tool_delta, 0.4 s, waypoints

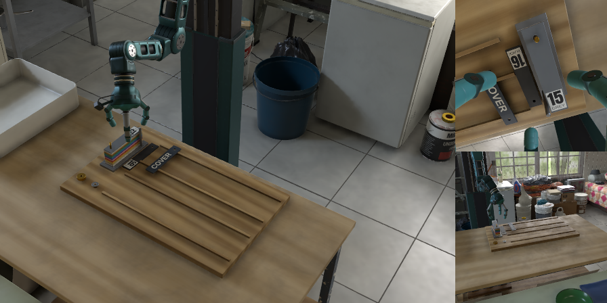R -277 1177 1531, 0 100 1, -12 -1 99, 90, tips 0 -52 152, 47 27 152, -47 27 153. Base. Camera 1326, 2 64 77, 100 -3 0

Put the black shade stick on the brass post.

R483472500500500464507t500496500i503502500m497502500 B500500499
